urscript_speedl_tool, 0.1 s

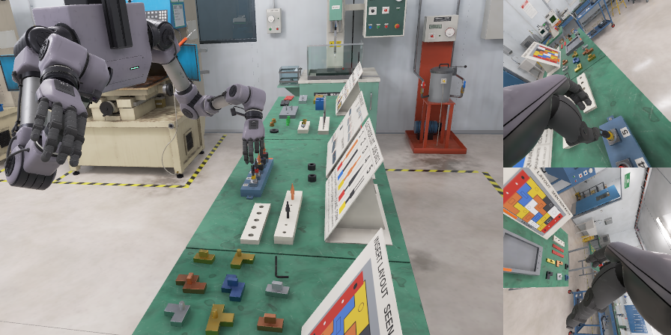R -349 222 646, -28 82 -50, 69 -19 -70, 96, tips 15 -12 123, 26 105 124, 5 106 125, -16 106 122, -40 102 103. L -35 514 1366, 0 100 0, 11 0 99, 44, tips 15 -17 124, 23 -76 125, 5 -76 125, -11 -40 66, -27 -38 59. Base. Camera 666, -2 38 93, 100 6 0

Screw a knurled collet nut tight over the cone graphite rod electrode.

speedl(in_tool([0.000, 0.000, 0.000, 0.00, 0.00, 0.00]), a=5) # right
rq_move(0) # right
set_thumb([0.000, 0.000, 0.000]) # right
set_index([0.000, 0.000, 0.000]) # right
set_middle([0.000, 0.000, 0.000]) # right
set_ring([0.000, 0.000, 0.000]) # right
set_little([0.000, 0.000, 0.000]) # right
speedl(in_tool([-0.036, 0.046, -0.042, 0.00, 0.00, -0.26]), a=5) # left
rq_move(137) # left
set_thumb([0.000, 0.000, 0.000]) # left
set_index([0.000, 0.000, 0.000]) # left
set_middle([0.000, 0.000, 0.000]) # left
set_ring([0.000, 0.000, 0.000]) # left
set_little([0.000, 0.000, 0.000]) # left
set_base([0.000, 0.000, 0.00])
